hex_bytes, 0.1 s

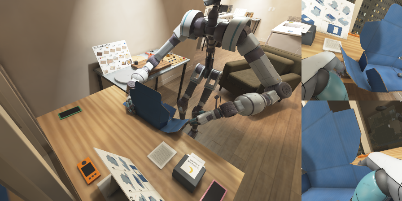R -69 738 821, 57 52 -64, -54 -35 -76, 66, tips 44 20 152, 30 108 154, 6 105 154. L 296 700 704, -57 63 53, 66 -4 75, 85, tips 21 14 152, 22 -128 153, 9 -55 93. Base. Camera 751, 2 62 79, 100 -4 0

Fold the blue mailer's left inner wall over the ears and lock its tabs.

8008008008008008005C38008008008008008008008008008A87DB8218507A0858495800800800800800800800800800800800800
